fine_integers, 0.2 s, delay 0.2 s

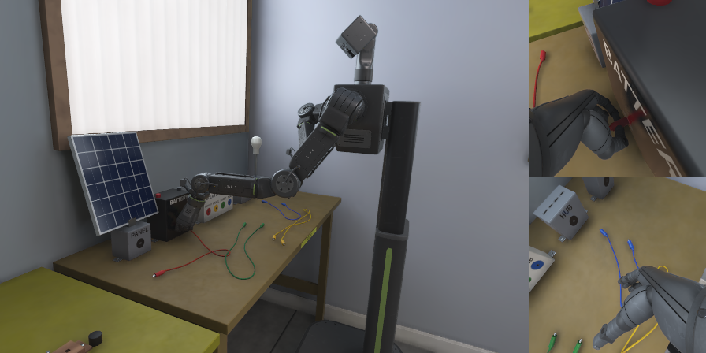R 360 -52 127, 35 68 -64, 15 -72 -68, 81, tips 13 -10 103, 18 89 104, 3 90 105, -11 90 102, -24 88 86. L 599 360 35, 41 -46 -79, -2 -87 50, 1, tips 14 -29 90, 17 -48 92, 5 -38 52, -8 -37 46, -18 -36 42. Base. Camera -130 1261 477, 40 -89 -21, -91 -42 4
36049,-5186,12695,-23203,-31,-4955,8060,1254,-1035,10329,1775,8900,10427,331,8963,10528,-1054,8991,10218,-2363,8786,8575,59870,36003,3507,25651,1287,5620,111,1441,-2941,8972,1660,-4803,9203,542,-3821,5209,-828,-3676,4626,-1845,-3578,4203,0,0,0

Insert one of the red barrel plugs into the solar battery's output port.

36031,-5204,12707,-23203,-28,-4953,8060,1252,-1034,10329,1776,8898,10428,330,8961,10529,-1056,8989,10218,-2364,8785,8576,60331,35956,3514,25645,1260,5631,263,1455,-2766,8981,1683,-4974,9207,541,-3822,5147,-835,-3689,4613,-1839,-3539,4233,19,-3,-3
